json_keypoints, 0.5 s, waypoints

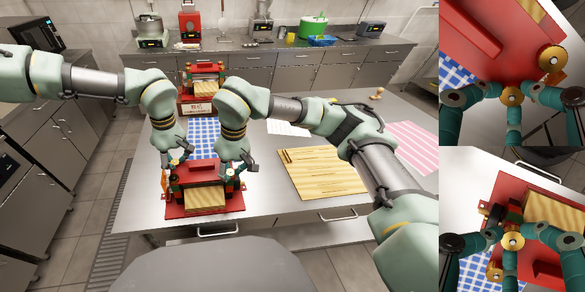R 420 -80 154, 0 0 -100, 15 99 0, 22, tips 0 -19 146, 20 8 146, -16 7 145. L 477 86 153, -1 0 -100, -95 30 1, 23, tips 0 20 145, 15 -12 145, -19 -7 146. Base. Head -7 45. Camera 108 -10 576, 70 -9 -71, -12 -99 0
{"right": {"points": [419.6, -80.4, 273.7, 416.4, -101.4, 153.7, 422.7, -59.4, 153.7], "thumb": [0.0, -19.0, 146.0], "index": [19.5, 7.5, 146.4], "middle": [-16.5, 6.6, 144.8]}, "left": {"points": [478.2, 86.2, 273.3, 456.9, 92.5, 153.4, 498.1, 79.5, 153.2], "thumb": [0.0, 19.9, 145.4], "index": [15.1, -11.7, 145.2], "middle": [-18.5, -7.2, 145.8]}, "base": [0.0, 0.0, 0.000], "head": [-0.121, 0.778]}

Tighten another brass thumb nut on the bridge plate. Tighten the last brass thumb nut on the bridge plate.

{"right": {"points": [419.2, -80.0, 273.6, 417.2, -93.5, 153.5, 421.3, -66.2, 153.6], "thumb": [0.0, -4.3, 139.0], "index": [-4.4, 2.5, 134.4], "middle": [-1.5, -1.4, 136.8]}, "left": {"points": [478.7, 86.4, 278.3, 454.7, 78.4, 158.5, 501.4, 93.5, 158.2], "thumb": [0.0, 22.0, 145.5], "index": [17.7, -13.1, 145.5], "middle": [-21.5, -8.6, 146.4]}, "base": [0.0, 0.1, 0.000]}
